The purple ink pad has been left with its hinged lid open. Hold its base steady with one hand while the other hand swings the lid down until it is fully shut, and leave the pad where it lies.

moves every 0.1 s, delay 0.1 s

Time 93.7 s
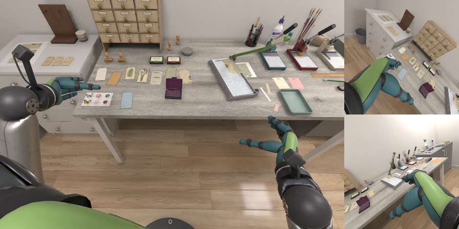C553 R566607317461550578582480554096t515488623i521606624m504606625r487607622l472604602e575635194 L431595354563549560577472442096t515512623i521394624m504394625r487393622l472396602e411630256

hold
Lt507496501i500497499m500499500
Lt537474501i501491496m500491499r500496499
Lt558443487i503475486m500478495r499487495l497496497
Lt549419467i505470479m500461483r497472485l494491493
Lt509413453i504473478m500465479r496470480l490484486
Lt485440464l491484485
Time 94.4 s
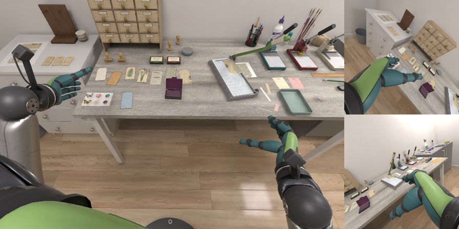C553 R566607317461550578582480554096t515488623i521606624m504606625r487607622l472604602e575635194 L431595354563549560577472442064t579444603i525368609m504361615r485372612l468391600e411630256

Lt480469481i501495495m501492492r498491492l494492492
Lt489490495i501498497m501499500
Lt494502505i502506505m500524517r500512510l499502501
Lt491511513i502516512m500582518r503561521l503526514
Lt484518516i503518513m501607477r506598492l512566505
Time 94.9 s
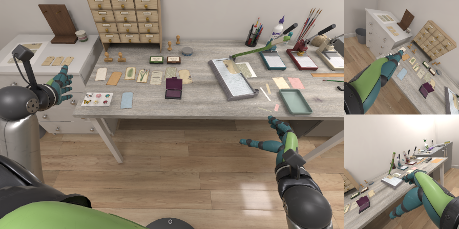C553 R566607317461550578582480554096t515488623i521606624m504606625r487607622l472604602e575635194 L431595354563549560577472442020t557401580i527367608m504364617r483366608l461384593e411630256

Lt476517512i502519510m501578442r506585449l516577471
Lt484511505i501511504m501529446r503541440l511550452
Lt490504501i500506501
Lt499503501i500501499m500500493l503499483
Lt500503501l500498495
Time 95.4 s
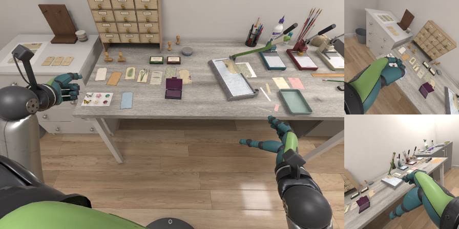C553 R566607317461550578582480554096t515488623i521606624m504606625r487607622l472604602e575635194 L431595354563549560577472442000t532419594i529391622m505460566r490462560l478464559e411630256

Rt507504501i500503499m500501500 Lr500500499l500499497
Rt537527501i501509496m500509499r500504499 Lt500502500
Rt558557487i503525486m500522495r499513495l497504497
Rt549581467i505530479m500538483r497528485l494509493
Rt509586453i504527478m500535479r496531480l490516486
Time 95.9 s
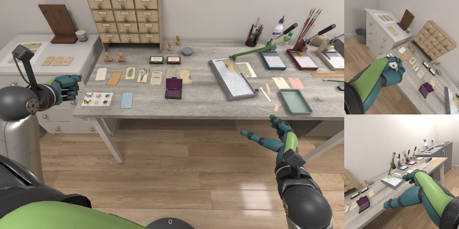C553 R566607317461550578582480554081t566526619i523622616m504623622r487616619l470606602e575635194 L431595354563549560577472442000t533422595i529391621m505460564r490463559l478463555e411630256

Rt485560464r496521484l491516485
Rt481531481m501509491r498511489l494511489
Rt487512492i501505494r499504495l497505494
Ri501505494l499503496
R498501502500499499500t496502499i501504496l499502497 L502501502500501500500
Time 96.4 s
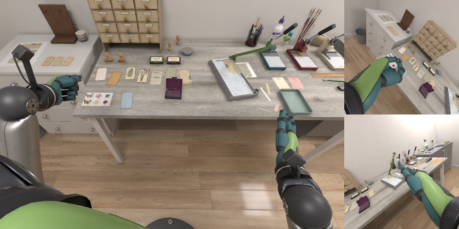C553 R566607317461550578582480554029t558602575i526640601m505653602r483645598l461621587e575635194 L431595354563549560577472442000t533422595i529391621m505460564r490463559l478463555e411630256

R496503505499498498500 L505502505500502501500
R491507511498496496500i500503496 L511504512499504503500
R485511517497493493500i500502497 L519507519498507504500
R480516524496489490500i500500499 L526510526498511506500
R476520530495487488500 L532512531497513507500
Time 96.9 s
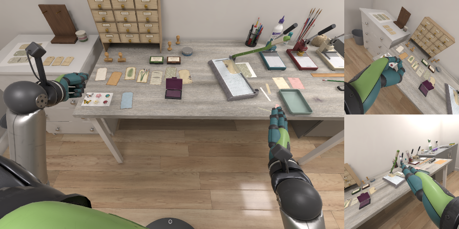C553 R560611322459556572575476561030t556603575i527644596m505653602r482645597l460621587e579635202 L438598360566553553573474436000t533422595i529391621m505460564r490463559l478463555e409628264

R472522533494486486500 L535514535497514508500
R471524534494485486500e515492541 L536515536497515508500e494487539
R471525534493485486500e514490542 L537516537497515508500e496486541
R472525534494485486500e509489543 L536516536497514508500
R471526534494485485500e505488544 L537517537497515508500
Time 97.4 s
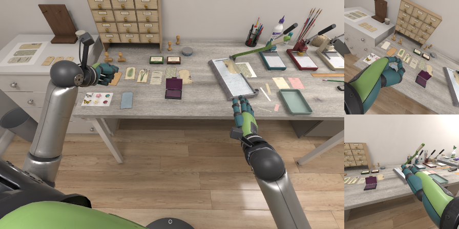C553 R545625340459574553548468581030t556603575i527643596m505653602r482645597l460621587e585631224 L458606378569566531556479420000t533422595i529391621m505460564r490463559l478463555e407622286

R472527533494485485500 L537518537497515508500
R474528533494485486500 L536518535497515508500
R474529533494485487500 L536519535498515508500
R473531533494485486500 L537521536498515508500
R474532532494485486500 L536522536497515508500
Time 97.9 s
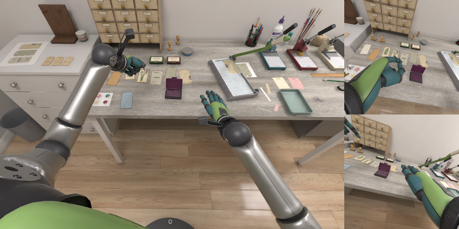C553 R531641358470589533514470594030t556603575i527643596m505653602r482645597l460621587e584622248 L478618397563577507534481408000t533422595i529391621m505460564r490463559l478463555e418614307

R476533530494486486500 L535523535497514508500
R477534530494486486500 L536525534497515508500
R480532526495487488500e477475538 L534525531498514507500
R482528522496488490500e479472535 L530525529498513507500
R487524518496490491500e481473531 L526523524498511506500
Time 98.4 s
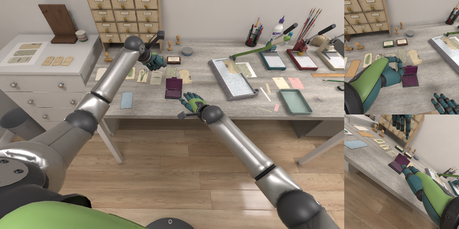C553 R520659373487598517483481597030t556603575i527643596m505653602r482645597l460622587e573609269 L496632414550585487511478403000t533422595i529391621m505460564r490463559l478463555e438604324

R490520514497493493500e481476525 L520520519499509505500
R494514509498495495500e484483517 L514515512499506504500
R497509506499497497500e489489510 L509510507500504502500
R498504503e494494505 L505505504
R499501501500499499500
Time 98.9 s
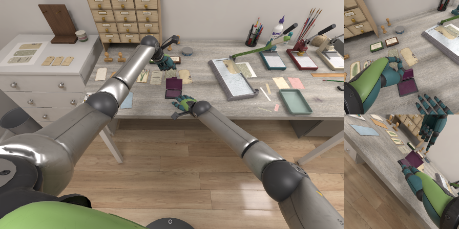C553 R516668378496599511471488595030t556603575i527643596m505653602r482645597l460622587e565600278 L504640422542588478499476403000t533422595i529391621m505460564r490463559l478463555e450597330

hold
R500500500
hold
R500503501501500501500 L501501500
R500506503502500501500 L504502499
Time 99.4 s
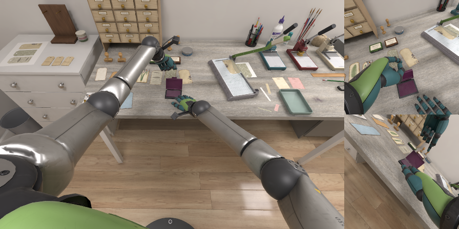C553 R516668379496599512470487595030t556603575i527643596m505653602r482645597l460622587e565600278 L504641422542588479499477403000t533422595i529391621m505460564r490463559l478463555e450597330

R500510505502501501500e493497503 L507505499
R500513506503500501500e490497504 L510509499
R501513506504500501500e489501501 L510514498
R500512503503500501500 L509520497
R500509502502500500500 L505524497
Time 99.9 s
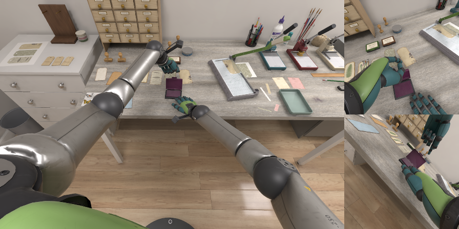C553 R516675381494598517470482594030t556603575i527643596m505653602r482645597l460622587e560600279 L509647421542588478499477403000t533422595i529391621m505460564r490463559l478463555e453598330

R500506501502500500500 L502522497500500501500
R500504500 L501517497
L501511498
L500506499
hold
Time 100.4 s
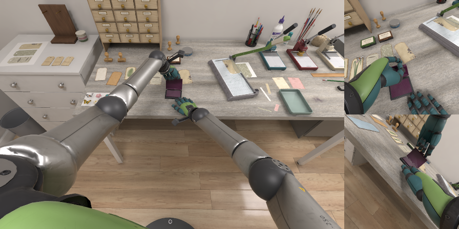C553 R516676382494598519470480593030t556603575i527643596m505653602r482645597l460622586e558601279 L510655419541589478499477403000t533422595i529391621m505460564r490463559l478463555e455600328

hold
hold
R500501501
hold
R500501501m500500501
hold
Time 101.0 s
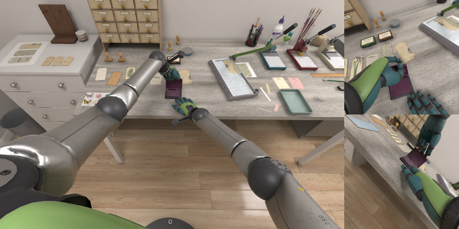C553 R516677382494598519470480594030t556603575i527643596m505654601r482645597l460622586e557601279 L510655419541589478499477403000t533422595i529391621m505460564r490463559l478463555e455600328

Rm499499501
Rm499498502
hold
R500501500m500499500l500501498
R500502501
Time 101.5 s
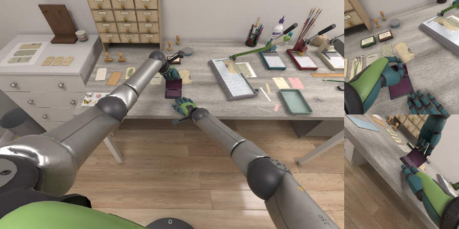C553 R516677382494598519470480593030t556603575i527643596m504653603r482645597l460623586e557601279 L510655420541589478499477403000t533422595i529391621m505460564r490463559l478463555e455600328

Rm500501499
Rm500499501
Rm500501500l500502498
hold
Rl499502497
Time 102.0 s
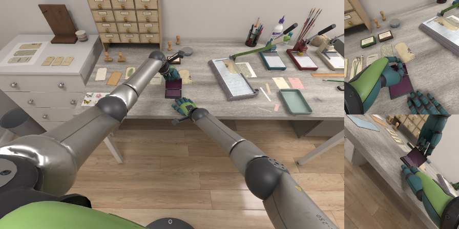C553 R516677382494598519470480593030t556603575i527643596m504653602r482645597l461622586e556600279 L510655420541589478499477403000t533422595i529391621m505460564r490463559l478463555e455600328

R500497500
R500493500
R501494502m500500499
R501497505l500502498
R500500505m500500499
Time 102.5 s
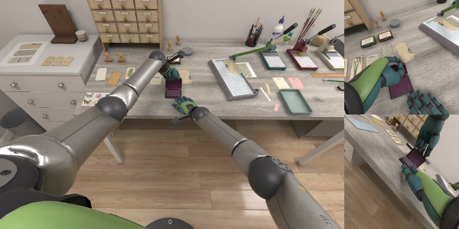C553 R517675383494598519471480594030t556603575i527643596m504653602r482645597l460622587e556599280 L510655420541589478499477403000t533422595i529391621m505460564r490463559l478463555e455600328

R500503503
R501504501m500500501l500502498
R500504500
hold
hold
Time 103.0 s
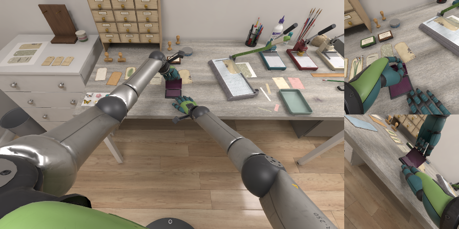C553 R517677384494598519470480593031t556603575i527643596m504655601r482645597l460624584e553599280 L510655420541589478499477403000t533422595i529391621m505460564r490463559l478463555e455600328

hold
Rm500498502
hold
R500501499m500498501
R500502499m500499500
Rm500498501
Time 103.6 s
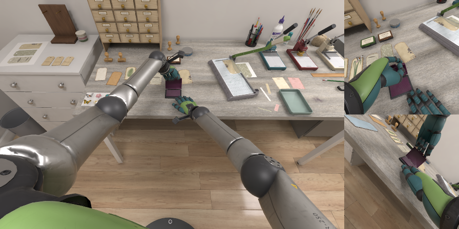C553 R517677384494598519470480593031t556603575i527643596m504655600r482645597l460624584e553599280 L510655420541589478499477403000t533422595i529391621m505460564r490463559l478463555e455600328

hold
Rm500497504
L500500500499499500500
R500501499499500500500 L499502497499497499500
R500502499 L498503494500495499500
L498499488
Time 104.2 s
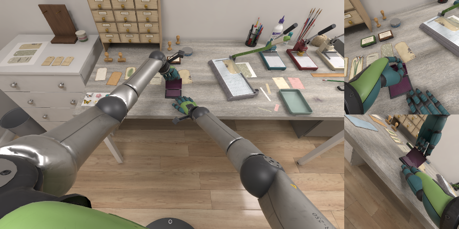C553 R517677384494598519470480593031t556603575i527643596m504655599r482645597l460624584e553599280 L509656419542588479502476403000t533422595i529391621m505460564r490463559l478463555e454602327

L499494483
Rm501497504 L498494482499500498500
Rm501496505 L497495482498500496500
L497498482497500495500
Rm500495506 L496501483497500495500
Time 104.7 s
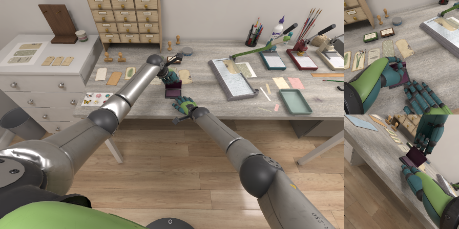C553 R517677384494598519471480593031t556603575i527643596m505655600r482645597l460624584e553599280 L508653410546586479503475403000t533422595i529390621m505460564r490463559l478463555e445610321

Rm500495507 L496504483497500495500
Rm500494507 L496507484498500495500
Rm500495506 L495509485498500495500
Rm500496505 L495510487497501495500
L497509491
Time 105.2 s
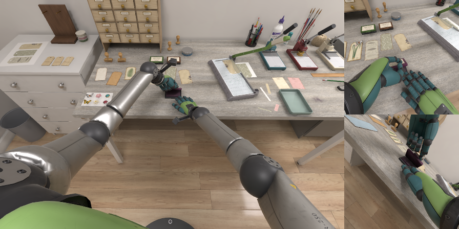C553 R517677384494598520471479593031t556603575i527643596m504655601r482645597l460624584e553599280 L506656401554581476501470405000t533422595i529390621m505460564r490463559l478463555e439616314

L498507494499500498500
R500499498m500494506 L499505496
R500497496 L499504498
R501499494 L500503499
R500503493m500495504 L500503499
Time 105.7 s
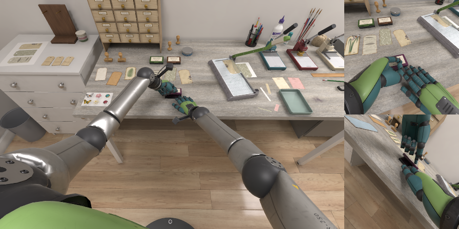C553 R517676383494598520470480593030t556603575i527643596m504652603r482645597l460624584e556600279 L505659398556579474500469405000t533422595i529390621m505460564r490463559l478463555e437617312

R500505496 L499503499
R500504499 L499504498
R500503500m501494506 L499504498
L499505498
R500503499 L499507498
